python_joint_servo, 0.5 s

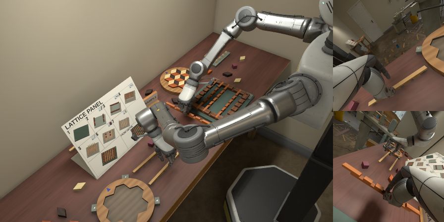R joints 92 14 -121 74 -6 15 97, 554 195 873, 0 5 -100, -5 100 5, 0, tips 17 42 133, 17 63 135, 7 47 72, -11 45 63. L joints 47 73 -67 96 101 -102 -147, 453 497 857, -5 0 -100, 100 0 -5, 15, tips 15 -29 134, 17 -73 135, 7 -46 80, -11 -43 71. Torso joints 773. Base. Camera -44 1077 1966, 45 -54 -71, -78 -62 -2
right.servo_j([1.600, 0.240, -2.117, 1.297, -0.105, 0.266, 1.688])
right.gripper.move(0.000)
right.move_thumb(0.017, 0.042, 0.133)
right.move_index(0.017, 0.063, 0.135)
right.move_middle(0.007, 0.047, 0.072)
right.move_ring(-0.011, 0.045, 0.063)
left.servo_j([0.815, 1.268, -1.171, 1.679, 1.764, -1.783, -2.570])
left.gripper.move(0.015)
left.move_thumb(0.015, -0.029, 0.134)
left.move_index(0.017, -0.073, 0.135)
left.move_middle(0.007, -0.046, 0.080)
left.move_ring(-0.011, -0.043, 0.071)
torso.move(0.773)
base.move(0.000, 0.000, 0.000)

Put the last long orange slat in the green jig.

right.servo_j([1.652, 0.380, -2.186, 1.657, -0.067, -0.176, 1.896])
right.move_thumb(0.022, 0.083, 0.110)
right.move_index(0.026, 0.020, 0.107)
right.move_middle(0.007, 0.048, 0.068)
right.move_ring(-0.011, 0.046, 0.060)
left.servo_j([0.815, 1.268, -1.171, 1.678, 1.763, -1.782, -2.571])
left.move_index(0.016, -0.073, 0.135)
left.move_middle(0.007, -0.047, 0.080)
